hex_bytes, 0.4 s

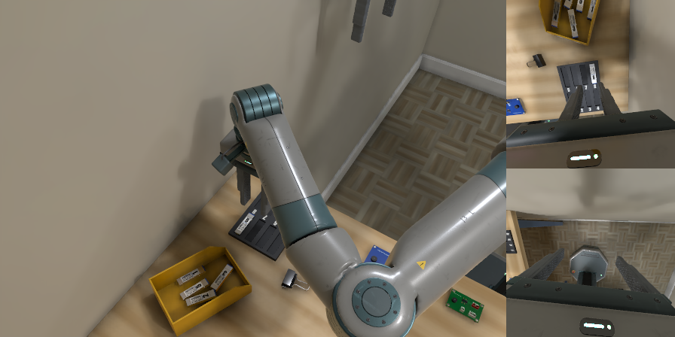R 280 579 926, 0 100 0, 65 0 76, 128. L 6 746 530, 0 100 0, -84 0 54, 38. Camera 811, 0 77 64, 100 0 0

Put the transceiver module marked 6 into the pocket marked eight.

8008008008008008000008037746A3800800800B42
